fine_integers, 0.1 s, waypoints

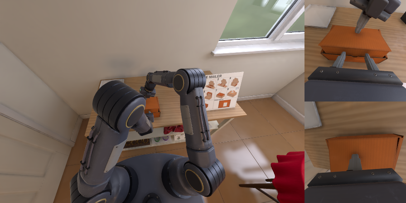R 568 -4 108, 0 31 -95, 0 -95 -31, 0. L 449 1 104, 79 0 -62, -1 -100 0, 60. Base. Head -6 51. Camera 48 -9 729, 62 -7 -78, -11 -99 0
56846,-418,10751,-28253,19,-40,0,44902,121,10357,28228,-90,13747,6013,0,0,0,-1134,8886

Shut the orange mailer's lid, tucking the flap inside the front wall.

56627,-434,9422,-28283,-103,20,14,41056,3010,12710,28205,-37,13797,2613,5,-44,5,-1100,8882
